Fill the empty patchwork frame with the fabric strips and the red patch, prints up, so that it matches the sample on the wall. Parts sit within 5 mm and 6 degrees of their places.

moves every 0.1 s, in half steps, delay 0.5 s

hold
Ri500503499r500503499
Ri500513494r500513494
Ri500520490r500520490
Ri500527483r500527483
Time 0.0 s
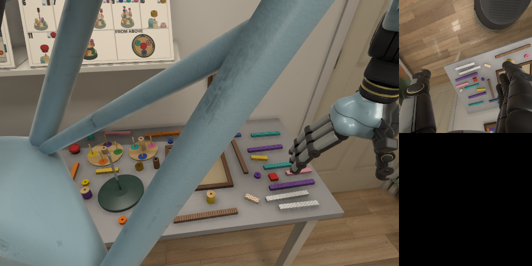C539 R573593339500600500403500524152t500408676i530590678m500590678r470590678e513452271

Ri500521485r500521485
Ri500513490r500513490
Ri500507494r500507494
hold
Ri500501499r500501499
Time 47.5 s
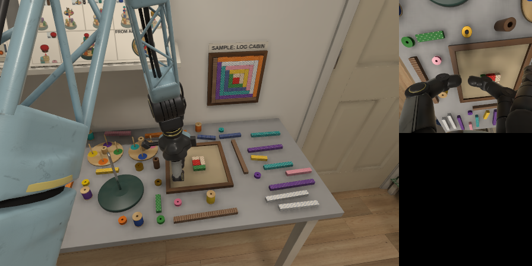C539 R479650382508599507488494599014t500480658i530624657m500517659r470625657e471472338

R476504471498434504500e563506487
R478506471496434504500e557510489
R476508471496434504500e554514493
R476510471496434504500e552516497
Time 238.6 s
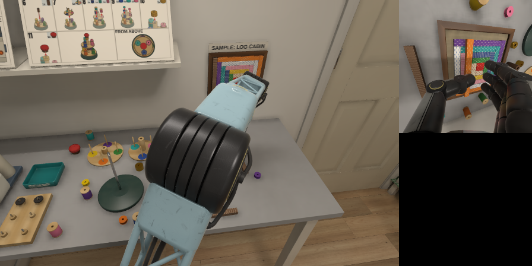C539 R511649408470595497405470488027t500500666i530570680m500550678r470570679e495555305

R494520502m500491494
R498506500m500490498
Rt500501501m500490500
R500500500t500504502m500490500
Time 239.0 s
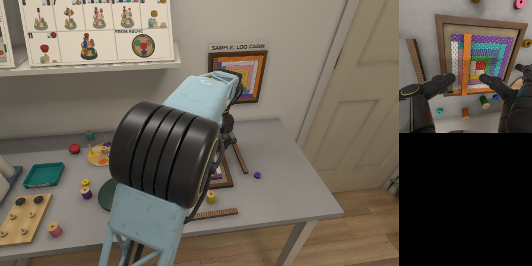C539 R505652411492600499401491486046t500466659i530624657m500536663r470624657e484551303

Rt500507501m500495500
Rt500505501m500496500
Rt500504500
Rt500503500
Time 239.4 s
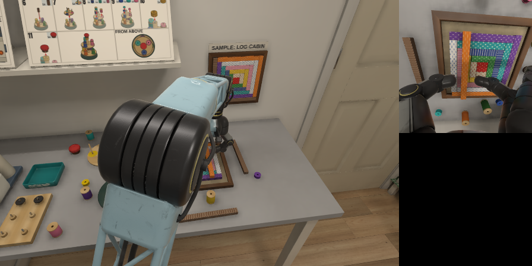C539 R505654411493600499401493487034t500468657i530625657m500525660r470624657e483551304

Rt500504500
Rt500500499m500499499
Rt500502498i500497502m500496498r500498502
Rt500502500i500500499m500501500r500501500
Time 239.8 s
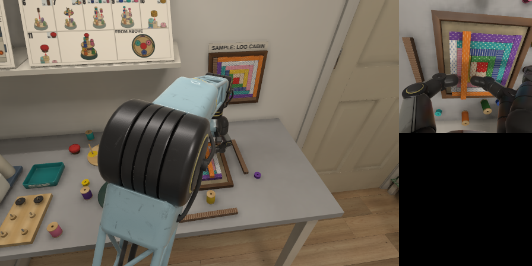C539 R505654411493600499401493487021t500475658i530625657m500519660r470624657e483551304

Rt500501500i500501499m500499500
R500502500t500502500m500502501
R498514500
R498526502
R500530502t500501500
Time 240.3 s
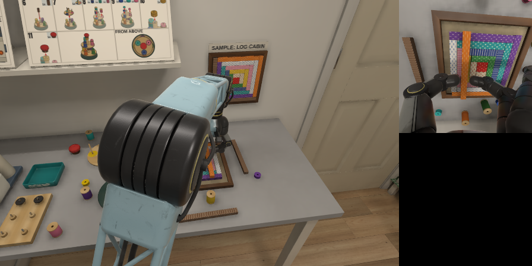C539 R505654411493600499401493487016t500477657i530622658m500517659r470624658e483551304

R500526500
R500518498
R500510500
hold
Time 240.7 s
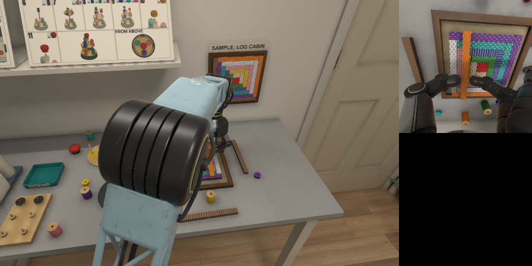C539 R504656411493600499401493487017t500478658i530625657m500518660r470625657e484551304

hold
hold
Rt500502500m500498500
Rt500505500m500495500
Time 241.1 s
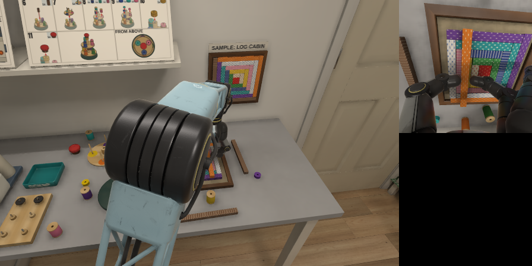C539 R504661411493600499401493487016t500479658i530625657m500519660r470625657e484552305

hold
Rt500504500m500495500
Rt500500499m500498499
Rt500502498i500496504m500495497r500497503
Rt500504497i500493506m500491495r500493506
Rt500505497i500493506m500491495r500492506
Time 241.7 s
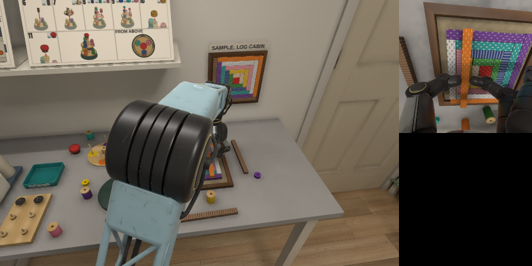C539 R504661411493600499401493487011t500482658i530625657m500516660r470625657e484552306

Rt500506497i500492506m500490495r500492506
Ri500492506r500492506
Ri500492506r500492505
Ri500492505r500492505
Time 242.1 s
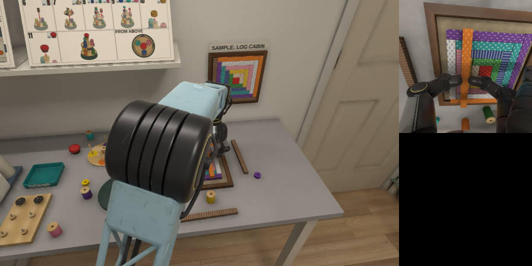C539 R504661411493600499401493487010t500482658i530620661m500515660r470620661e484552306

Ri500492505r500492505
R502496500t500505497i500492505m500491495r500492505
R506482498t500504498i500492504m500493497r500492505
R518468501498500498500t500503498i500495502m500494497r500493503
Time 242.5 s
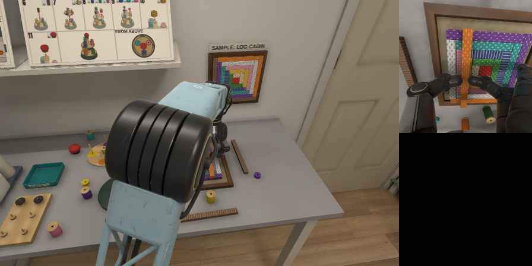C539 R504661411493600499401493487010t500482658i530612667m500515660r470611667e484552306

R544472506m500495498r500497501
R564490509500500500500t500502499i500501499m500496498r500502499
R556510507i500504498r500506497
R534520504i500507496m500497498r500508496
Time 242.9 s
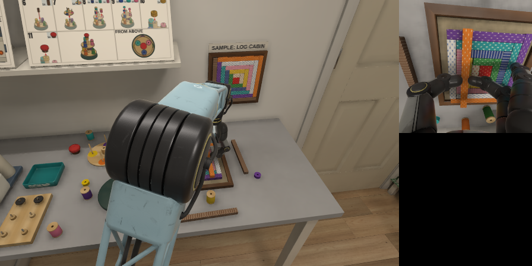C539 R505660411493600499401493487010t500482658i530602673m500515660r470601673e484552305

R514518503i500508496r500508495
Ri500507496m500497499r500507496
Ri500506496r500506496
Ri500504497
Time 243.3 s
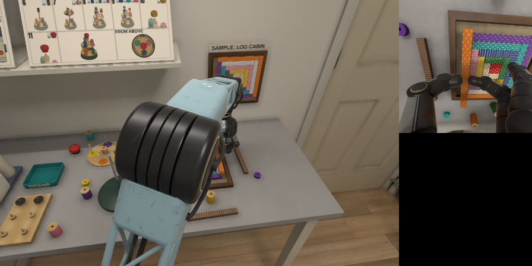C539 R516657412494600499401493487010t500482658i530602673m500515660r470602673e488554307

Rt500501499i500504498r500503498
R498504500i500503498r500503498
R498510498
R500512498500498500500i500501499m500498499
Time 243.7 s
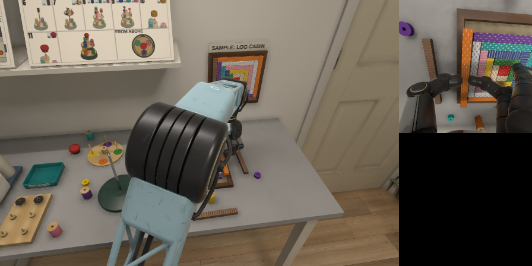C539 R518659413494600499401494486010t500482658i530610668m500515660r470610668e489555308

R500510498r500502499
R496508500
R492504500
R494502500r500501499
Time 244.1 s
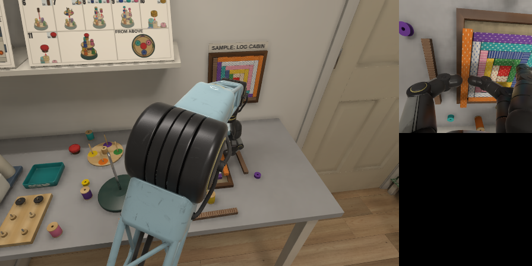C539 R517660412494600499401494487010t500481658i530613666m500515660r470613666e489555308

R496502500
R498508500498500500500
R498510500496500500500r500499500
R500506502
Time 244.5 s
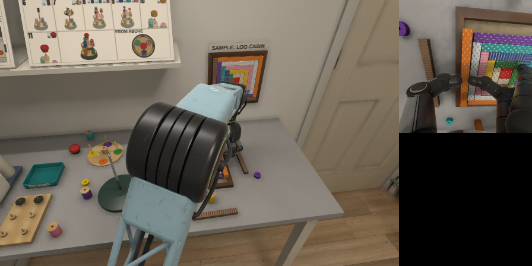C539 R516662412494600499401494486010t500481658i530615665m500515660r470615665e489555308

R500502504
hold
hold
hold
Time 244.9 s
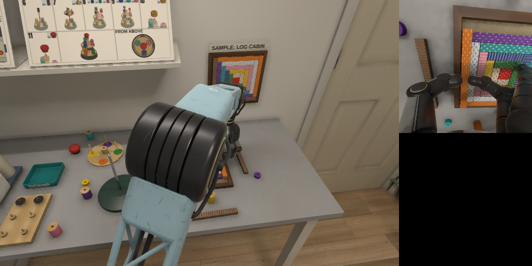C539 R516663412494600498401494486010t500481658i530615665m500515660r470616664e489555309

R500500500
Rt500501500m500499500
Rt500499500m500501500
R500496500500502500500
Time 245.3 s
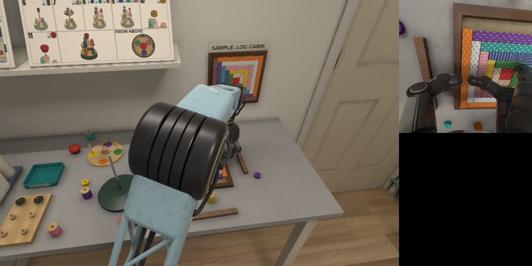C539 R516664413494600497401494486010t500481658i530615665m500515660r470615665e490556310

R502484500500508502500t500498500m500502500
R504472498500518502500t500497500i500505496m500504500r500505497
R510472501498534500500t500498500i500507494r500507495
R512478503498548500500t500499500i500508494r500507495
R516484503498560500500i500506496r500505496
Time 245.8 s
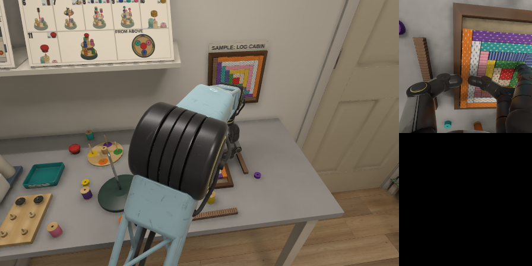C539 R516663413494600497401494486011t500481658i530615665m500515660r470615665e490556310

R516486501498564500500
R516490503496566500500i500501499
R516494503496566502500
R518496503498566502500i500501499
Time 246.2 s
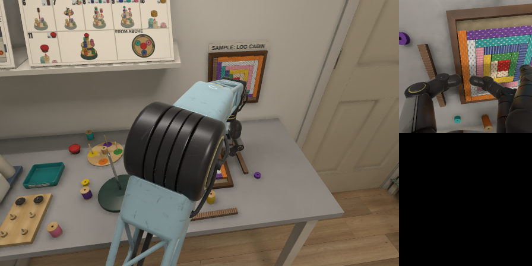C539 R518658413493600498401493510017t500479658i530621660m500519661r470621660e488555309

R516496503500566502500
R516496503500566500500
R516496503498564502500
R516498503498564502500
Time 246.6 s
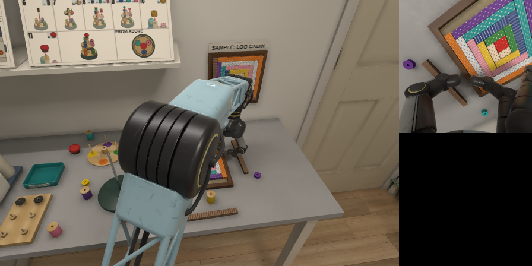C539 R522656414491600499422493562017t500479658i530624657m500519661r470624657e487555310

R518500501500566502500
R516500501500566502500
R516498503500566502500
R516500503500566502500
